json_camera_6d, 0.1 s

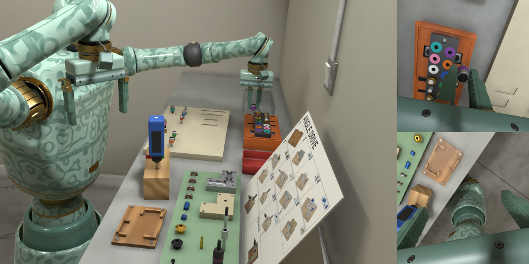R -214 -41 865, -3 92 40, -76 24 -61, 110. L 194 -95 1419, -5 92 40, -99 -9 9, 18. Base. Camera 631, 4 -91 -40
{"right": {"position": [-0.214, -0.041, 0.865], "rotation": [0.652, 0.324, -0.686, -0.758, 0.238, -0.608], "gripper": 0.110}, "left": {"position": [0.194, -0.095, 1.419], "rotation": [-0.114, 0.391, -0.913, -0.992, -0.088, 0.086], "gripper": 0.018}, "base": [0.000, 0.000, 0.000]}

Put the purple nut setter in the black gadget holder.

{"right": {"position": [-0.214, -0.042, 0.866], "rotation": [0.652, 0.325, -0.685, -0.758, 0.238, -0.608], "gripper": 0.110}, "left": {"position": [0.217, -0.078, 1.425], "rotation": [-0.113, 0.396, -0.911, -0.993, -0.075, 0.091], "gripper": 0.000}, "base": [0.000, 0.000, 0.000]}
